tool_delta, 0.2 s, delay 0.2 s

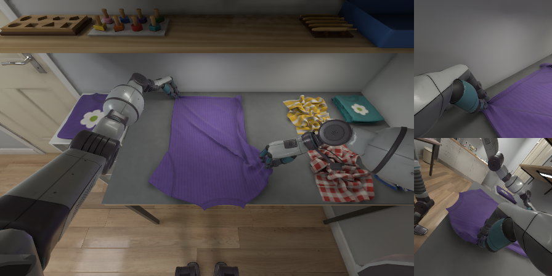R 254 608 303, -12 99 1, -98 -12 12, 0, tips 20 48 154, 30 63 155, 6 64 154. L -187 660 805, 49 87 7, -30 24 -92, 0, tips 19 -48 154, 31 -61 154, 6 -63 156. Base. Head 0 54. Camera 1488, 0 81 58, 100 0 0

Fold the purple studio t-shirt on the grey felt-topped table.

R503514502500500500500t506540481i497472486m501489494 L500500500500500500501t504479493i498513495m500508496 E500500
